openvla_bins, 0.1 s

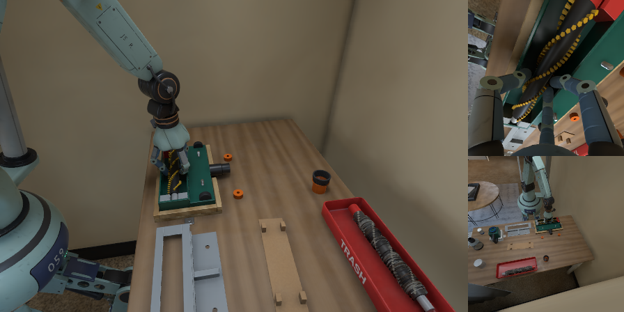R -160 37 772, 6 80 59, 98 -15 11, 26, tips 0 -34 147, 11 10 144, -10 10 143. Base. Camera 517, -1 -82 -57

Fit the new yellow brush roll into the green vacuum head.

128 128 128 128 128 128 95 128 129 128 131 129 128 125 129 128 128 128 128
